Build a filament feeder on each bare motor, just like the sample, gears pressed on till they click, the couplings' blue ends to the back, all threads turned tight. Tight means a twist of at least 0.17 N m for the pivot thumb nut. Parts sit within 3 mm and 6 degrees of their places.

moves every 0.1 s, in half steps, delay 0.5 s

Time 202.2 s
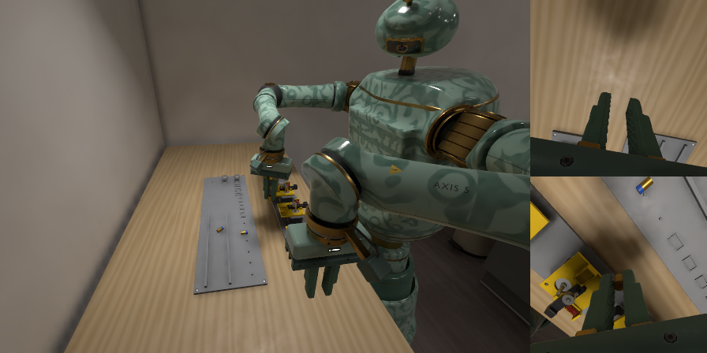C529 R507603407499600499401499514011e502540477 L519590316499600500401499483018e585532285

hold
hold
R500504500
R500508500
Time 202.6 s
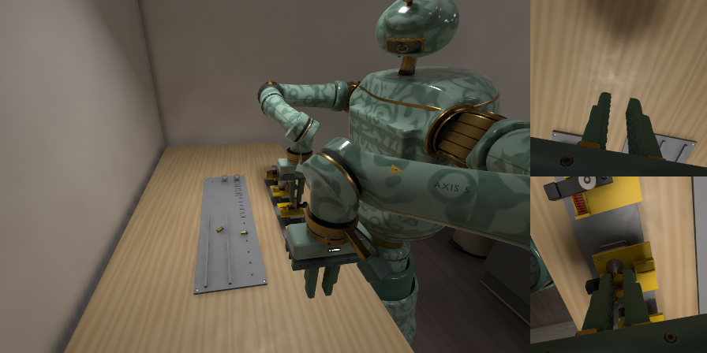C529 R521603405500600500401500485011e502540473 L519590316499600500401499483018e585532285

R503510499
R503510499
R502514501
R500516500
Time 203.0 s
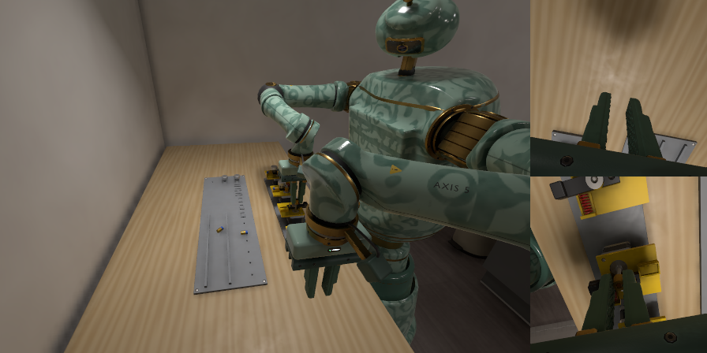C529 R521604404500600499401500484011e502540473 L519590316499600500401499483018e585532285

R500520500
R500516500
R500516500
R500516500
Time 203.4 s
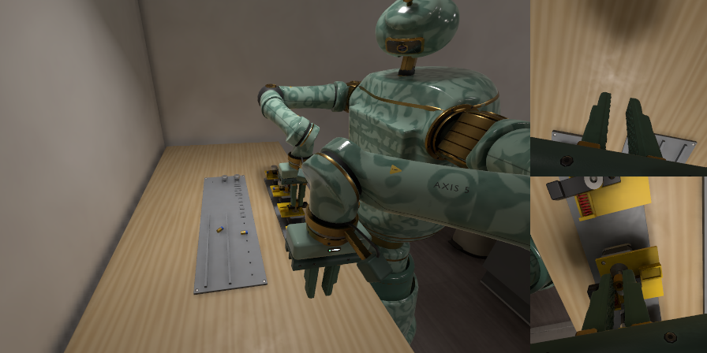C529 R521606404500600500401500484011e502541473 L519590316499600500401499483018e585532285

R500518500
R500520500
R500518500
hold
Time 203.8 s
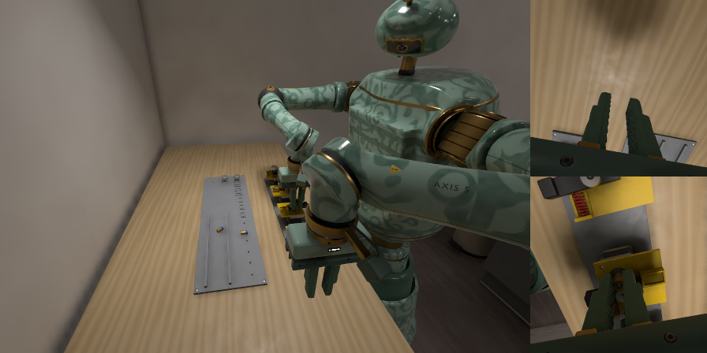C529 R521610405500600499401500485011e502543473 L519590316499600500401499483018e585532285

hold
R502508501
R502502501
R502498501
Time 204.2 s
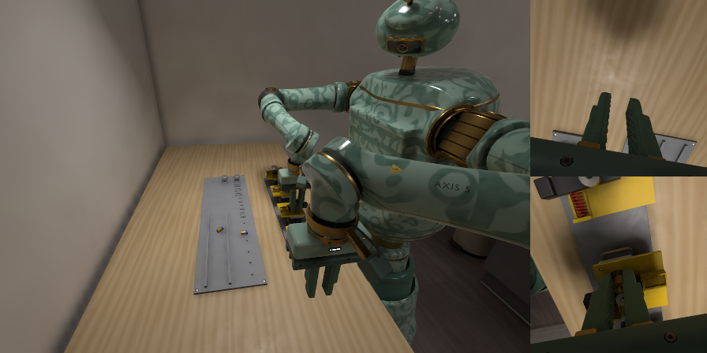C529 R521611404501600500401500484011e502544473 L519590316499600500401499483018e585532285

R502496501
hold
hold
R502494501500500500510
R502494501500500500507
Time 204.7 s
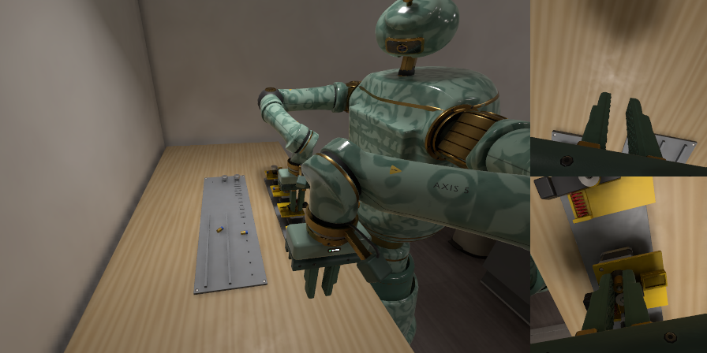C529 R521611404501600500401500484011e502544473 L519590316499600500401499483018e585532285

hold
R500500500
hold
hold
hold
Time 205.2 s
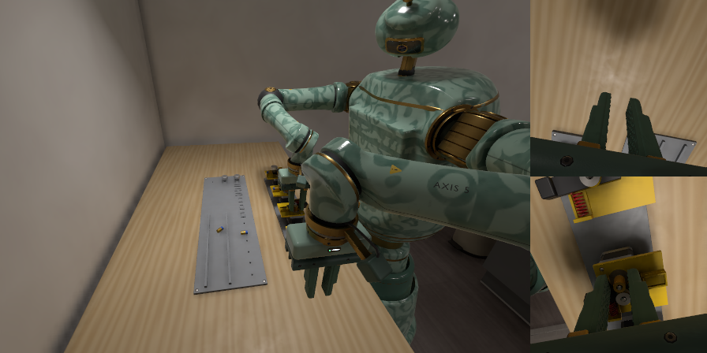C529 R521610404501600499401501484018e502544473 L519590316499600500401499483018e585532285

R500484500
R496470498500500500511
R482472495
R467484489
R441492482
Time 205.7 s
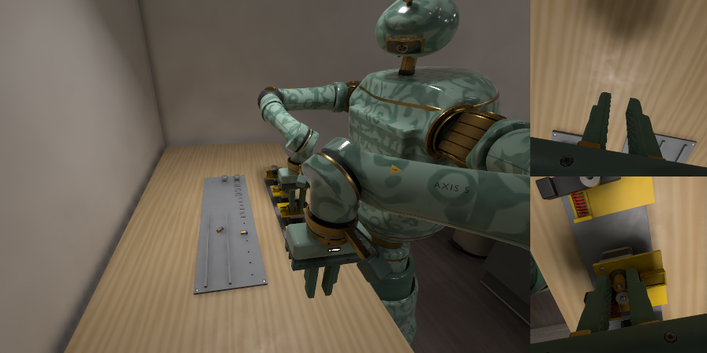C529 R521610404501600500401501484018e502544473 L519590316499600500401499483018e585532285

R420498476
R409500472
R405500470
R404504472499498502500e504508466
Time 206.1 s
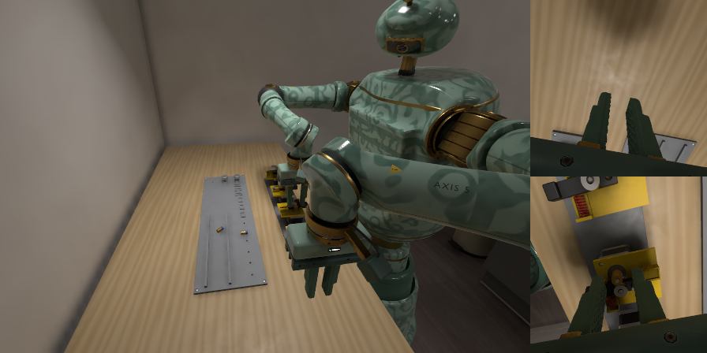C529 R519606404501600500401501484029e502540473 L519590316499600500401499483018e585532285

R408510473
R424530477
R443548483
R469550490
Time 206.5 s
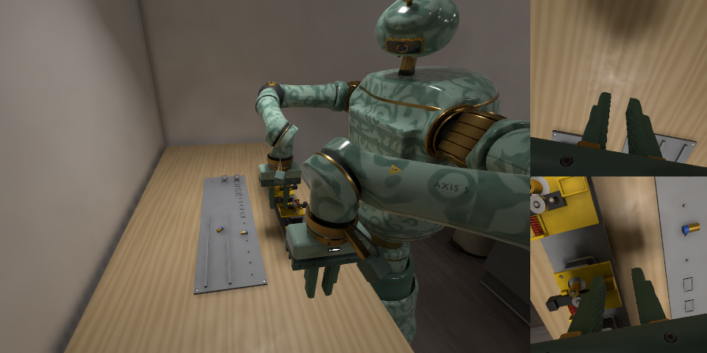C529 R502605399501600500401501484029e503539469 L519590316499600500401499483018e585532285

R487538495
R498520499
hold
R499500502
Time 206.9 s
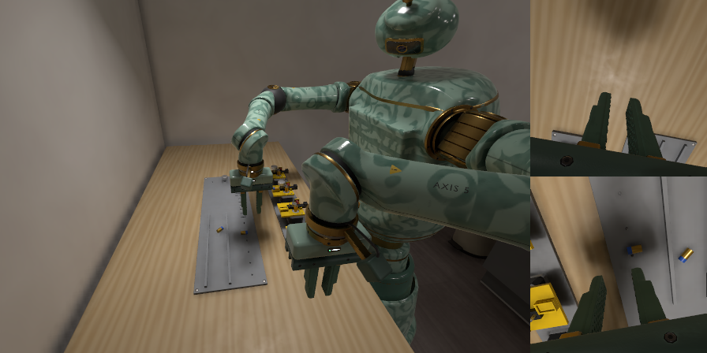C529 R485609394501600500401501484029e504543461 L519590316499600500401499483018e585532285

hold
R502502501
R502508501
R501514503500498500500
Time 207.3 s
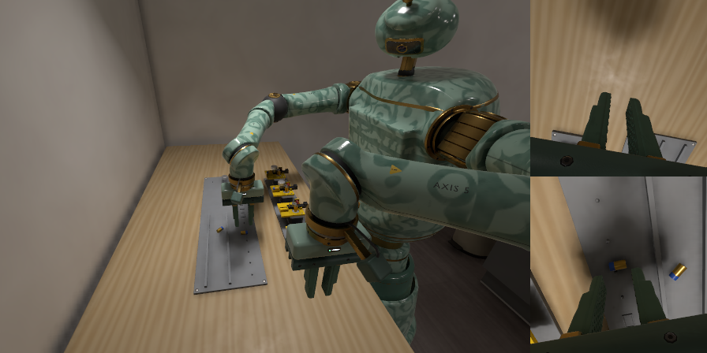C529 R482616393501600499401501484029e505547459 L519590316499600500401499483018e585532285

R499520502
R500522500
R502520501
R502516501
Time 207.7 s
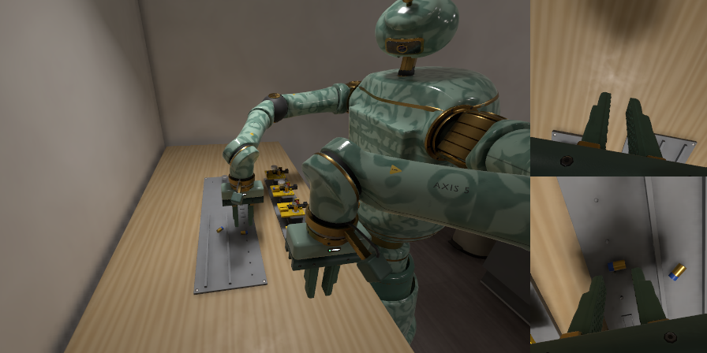C529 R482616393500600499401500484029e505547459 L519590316499600500401499483018e585532285

R502512501
R501508498
hold
R502500501
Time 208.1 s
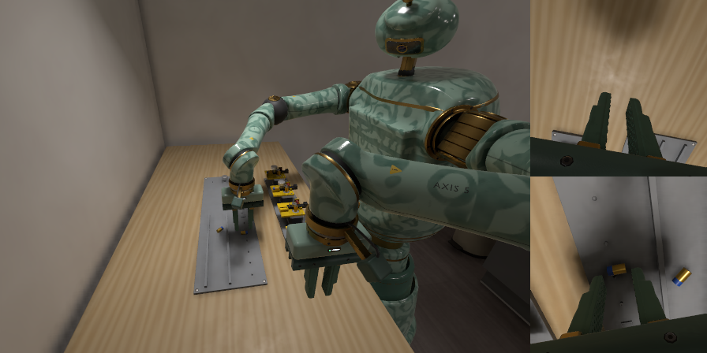C529 R481621393500600499401500483029e505550459 L519590316499600500401499483018e585532285

hold
R500498500499500502480
R500498500
hold
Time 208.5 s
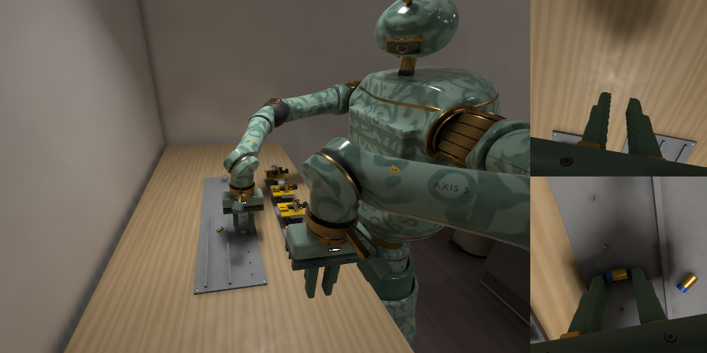C529 R481623393500600499401500483029e506551458 L519590316499600500401499483018e585532285

hold
hold
hold
R502482501
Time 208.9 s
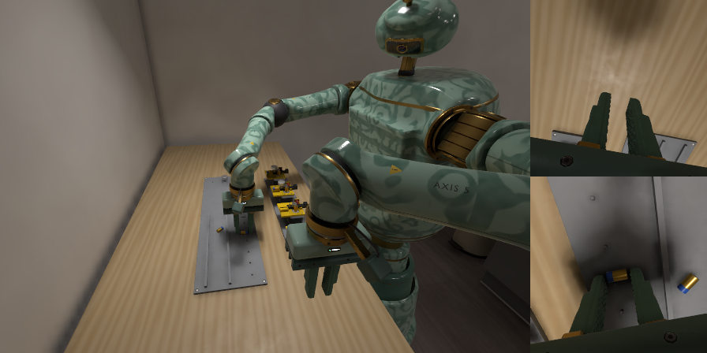C529 R481623393500600499401500483019e506551459 L519590316499600500401499483018e585532285

R502460501500502500500
R504430497500508500500
R509412496500522500500
R520424492500550500500
R532450487501578498500
R540478480501598498500e504506488
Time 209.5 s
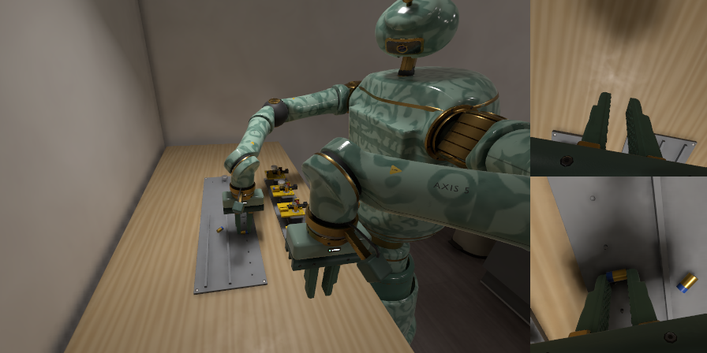C529 R482621393500600499401499483019e505548460 L519590316499600500401499483018e585532285

R544492478500608500500e504520488
R545500479500614500500
R544500481500614500500
R545500479500614500500
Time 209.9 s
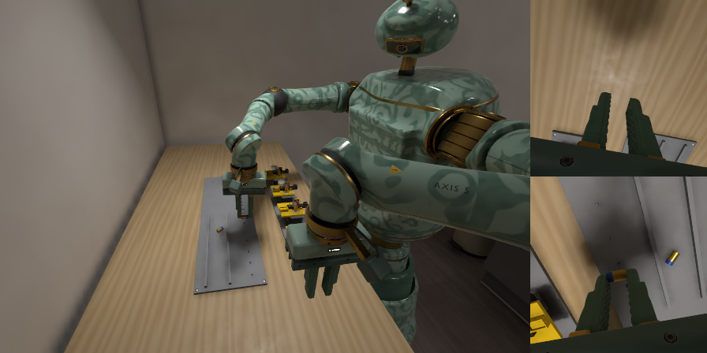C529 R484606392499600499400500508019e505540460 L519590316499600500401499483018e585532285

R547500480500614500500
R545500479501614498500
R545500479501616498500
R544500478500614500500e511534479
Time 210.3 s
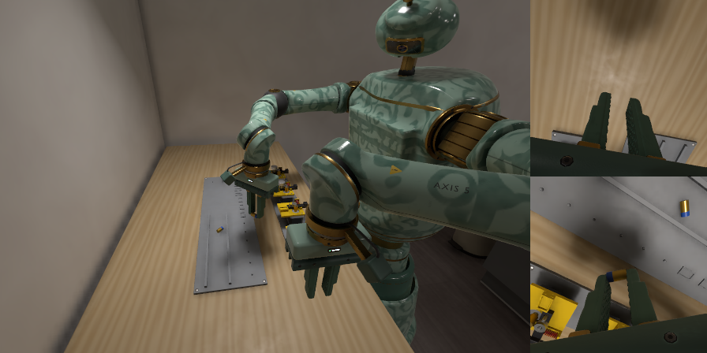C529 R493604387500600499435500576019e505544458 L519590316499600500401499483018e585532285

R545498479499614502500e514536478 Le499494502
R545500479500616500500e514524478
R544498481500614500500e512508477
R536500483500596500500e508502481
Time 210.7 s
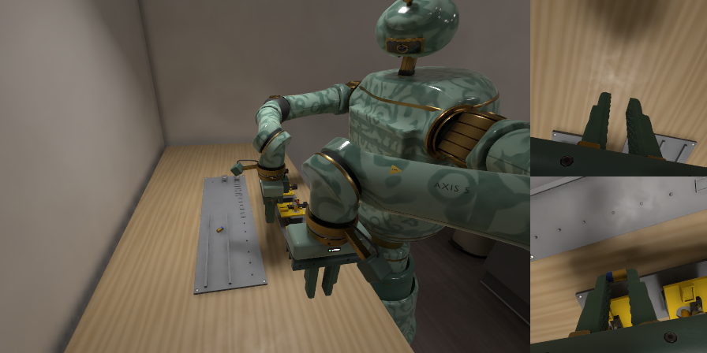C529 R502604383501600500511500599019e507549454 L519590316499600500401499483018e585532285

R530500486500576500500
R517504493500546500500
R508506498500520500500
R503504499500506500500
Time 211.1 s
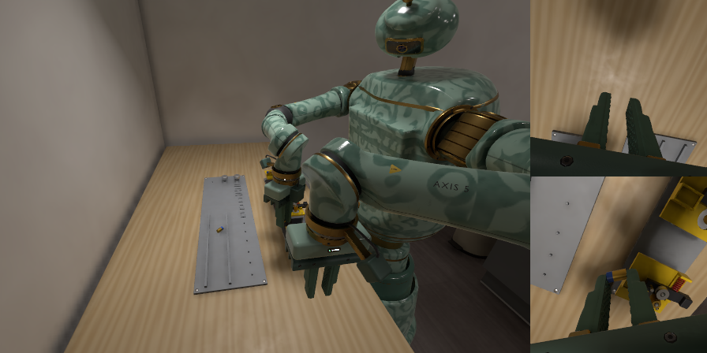C529 R511604378500600500580500560019e510554449 L519590316499600500401499483018e585531285

hold
hold
R502506501
R501512503
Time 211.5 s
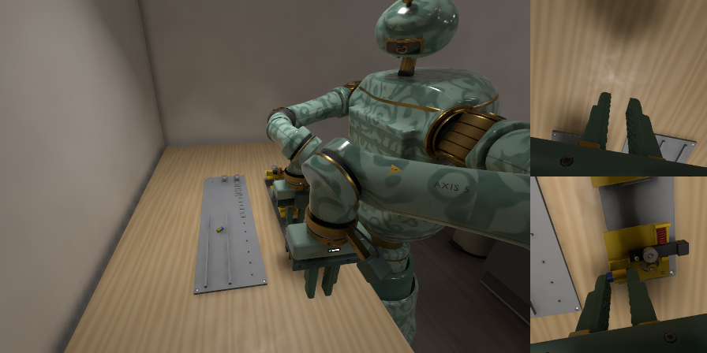C529 R516605376500600500599500517019e511556447 L519590316499600500401499483018e585531285

R499514502
R500514500
R503512499
R502508501
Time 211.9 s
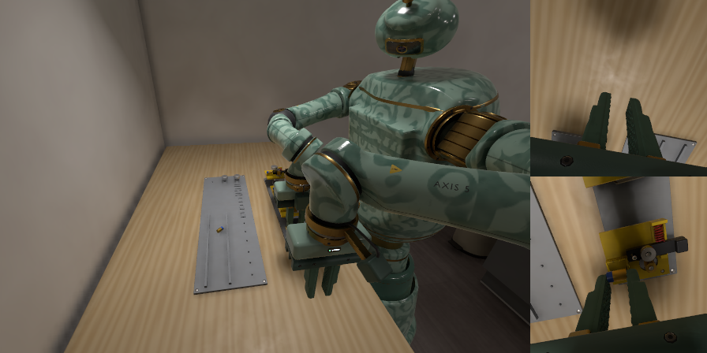C529 R516606376500600500599500516019e511556447 L519590316499600500401499483018e585531285

R502506501
hold
R500502500
hold
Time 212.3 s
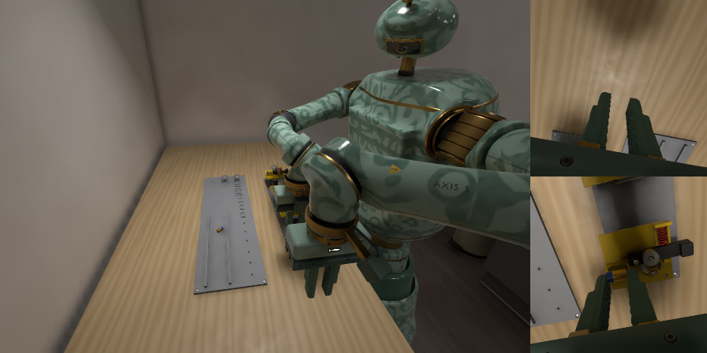C529 R516609376500600500599500516019e512558447 L519590316499600500401499483018e585531285

hold
R502498501
R502498501500500500510
R502498501500500500506
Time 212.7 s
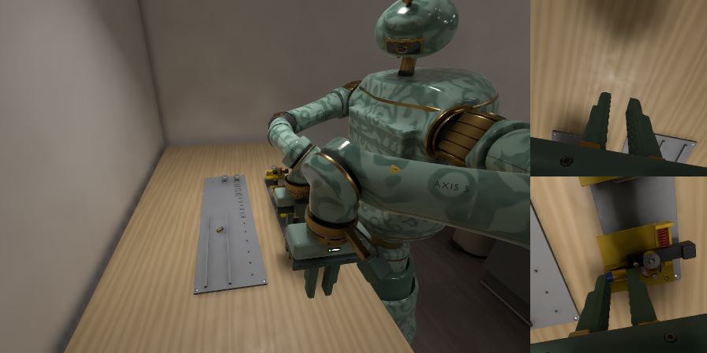C529 R516610376500600500599500516019e512559447 L519590316499600500401499483018e585531285

hold
hold
hold
hold
hold
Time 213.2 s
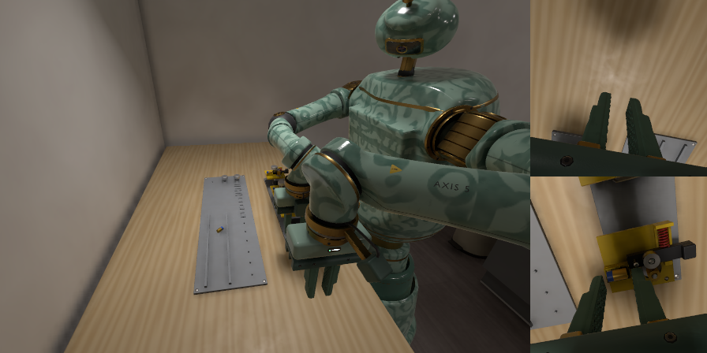C529 R516610376500600500599500516028e512559447 L519590316499600500401499483018e585531285

R500486500
R496472503500498500504
R483474507500492500500
R461486513500484500500
R433496523500474500500
R412500533500466500500
R401500538500460500500
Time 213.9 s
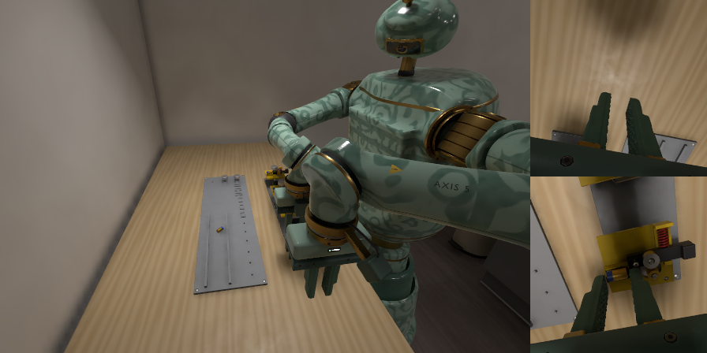C529 R516608376500600500599500516025e511557447 L519590316499600500401499483018e585531285

R395498539500456500500
R393498538500456500500
R392500540500456500500
R395502539499456502500
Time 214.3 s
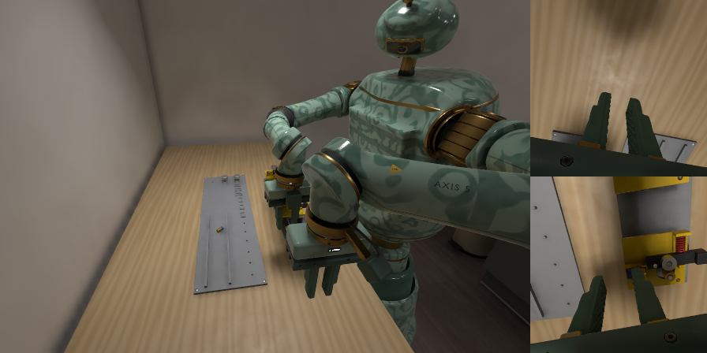C529 R506606379500600500595500530029e509553452 L519590316499600500401499483018e585531285

R402510536499458502500
R418530531499464502500
R440546523500474500500
R467548512500484500500
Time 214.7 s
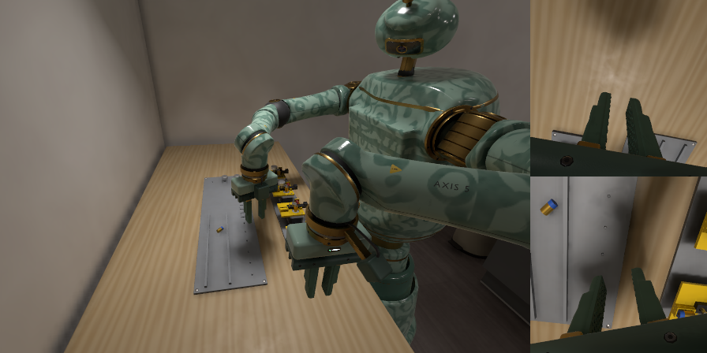C529 R484605387501600500582499558029e506549456 L519590316499600500401499483018e585531285

R486538504
R498520499
hold
hold
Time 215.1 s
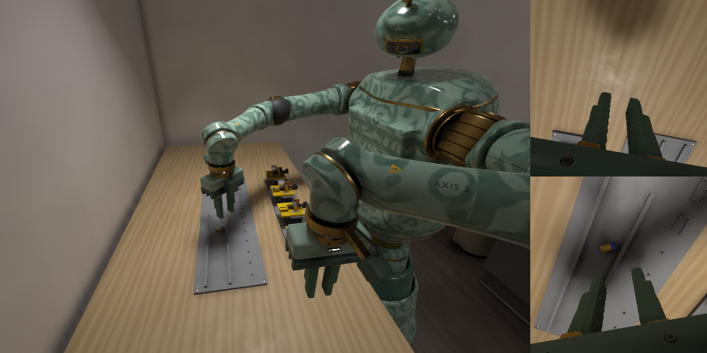C529 R466610395501600499563500577029e508550453 L519590316499600500401499483018e585531285

hold
hold
R502506501499504502500
R502514501501508503500
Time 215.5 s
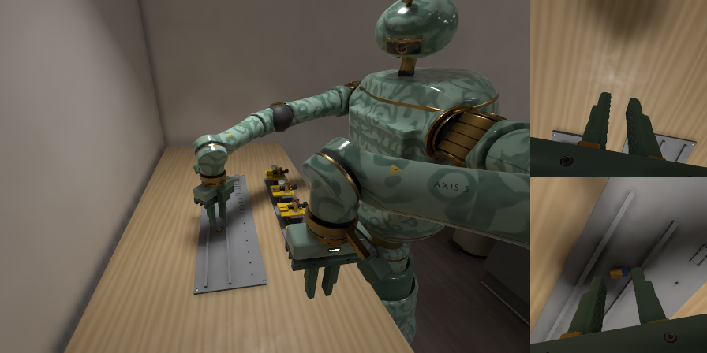C529 R462616396501600499559500580029e509552450 L519590316499600500401499483018e585531285

R502520501502508501500
R500520500500504500500
R500518500
R500514500
R503510499
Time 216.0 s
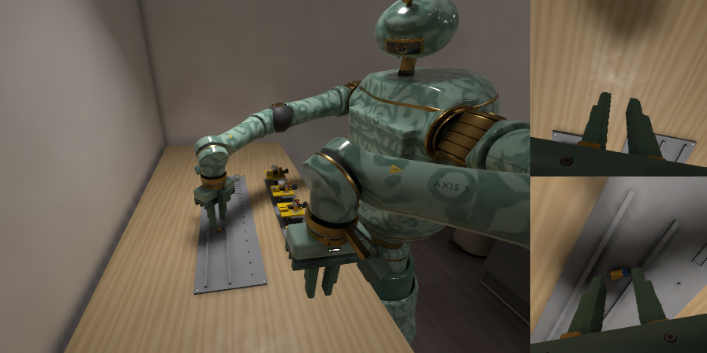C529 R462618396500600499562500579029e509553451 L519590316499600500401499483018e585531285

R503506499
hold
hold
R500500500500500500480
